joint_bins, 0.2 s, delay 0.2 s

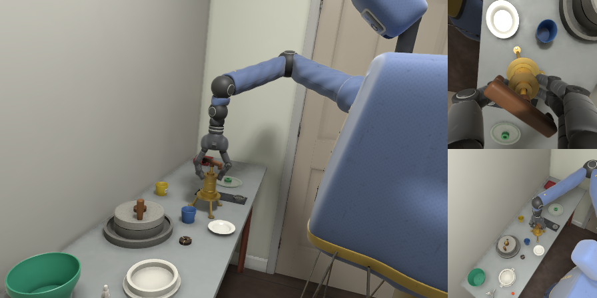R joints 108 37 -113 121 -72 6 146, 644 -151 158, 0 1 -100, 89 45 0, 49, tips 0 -36 176, 15 34 178, -15 37 178. Torso joints 684. Base. Camera 27 869 579, 47 -84 -25, -85 -51 11

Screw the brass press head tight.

128 128 128 128 129 128 126 96 128 125 128 128 131 128 128 130 128 128 128 128 128
